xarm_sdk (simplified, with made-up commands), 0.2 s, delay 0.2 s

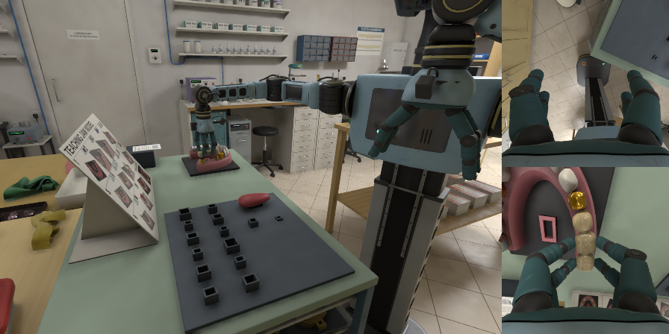R 314 -637 92, 0 0 -100, 22 98 0, 23, tips 18 -19 130, 19 20 131, -19 20 131, -19 -20 131. L 398 105 280, 0 0 -100, 0 -100 0, 112, tips 19 66 131, 19 -66 131, -19 -66 131, -19 66 131. Base. Camera 868 197 418, -64 -67 -37, -72 69 0
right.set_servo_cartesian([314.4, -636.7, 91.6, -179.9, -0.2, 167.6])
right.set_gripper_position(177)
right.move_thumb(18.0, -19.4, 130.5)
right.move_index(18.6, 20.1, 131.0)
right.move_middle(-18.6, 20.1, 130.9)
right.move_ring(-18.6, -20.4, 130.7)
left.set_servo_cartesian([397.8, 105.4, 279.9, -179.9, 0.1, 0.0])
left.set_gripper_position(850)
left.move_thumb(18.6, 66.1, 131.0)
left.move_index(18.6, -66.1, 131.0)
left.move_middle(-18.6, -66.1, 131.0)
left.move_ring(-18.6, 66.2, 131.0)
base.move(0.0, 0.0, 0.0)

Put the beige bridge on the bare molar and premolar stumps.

right.set_servo_cartesian([314.1, -636.2, 70.9, -179.9, -0.3, 167.6])
right.set_gripper_position(65)
right.move_thumb(18.1, -11.2, 127.7)
right.move_index(18.6, 6.1, 126.0)
right.move_middle(-18.6, 7.0, 126.1)
right.move_ring(-18.6, -8.0, 125.9)
left.set_servo_cartesian([397.7, 105.3, 279.9, -179.9, 0.0, 0.0])
base.move(0.1, 0.0, 0.0)
